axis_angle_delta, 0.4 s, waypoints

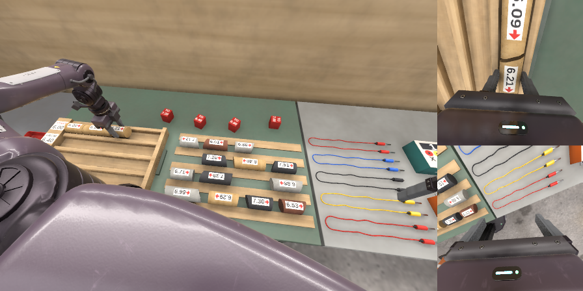R 409 -367 257, 0 0 -100, -1 -100 0, 110. L 344 641 55, 0 0 -100, 95 33 0, 47. Base. Head 26 57. Camera 118 33 652, 49 24 -84, 43 -90 0

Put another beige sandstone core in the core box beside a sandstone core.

right position: 0.0 0.0 0.0; rotation: 1.00 -0.10 0.03 0.1
left position: -0.2 0.3 -0.8; rotation: 0.65 -0.70 0.29 0.2; gripper: 3.0
base: 0.0 0.0 0.0
